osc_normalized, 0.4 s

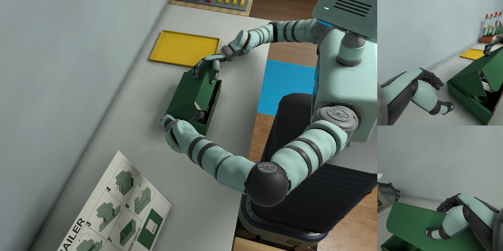R 493 -21 968, 12 76 -64, 98 0 18, 44, tips 15 12 105, 18 66 105, 4 71 105. L 528 206 962, -19 -55 -82, -95 32 0, 40, tips 13 -13 104, 17 -66 105, 4 -66 105. Base. Camera 326 817 1812, 16 -58 -80, -96 -27 1

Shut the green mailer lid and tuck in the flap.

[-0.029, -0.003, -0.098, 0.003, -0.368, -0.001, 0.42, -0.004, 0.023, -0.006, 0.000, -0.021, -0.006, 0.000, -0.033, -0.006, 0.000, 0.000, 0.000, 0.000, 0.000, 0.000, 0.00, 0.000, 0.000, 0.000, 0.000, 0.000, 0.000, 0.000, 0.000, 0.000, 0.000, 0.000, 0.000]
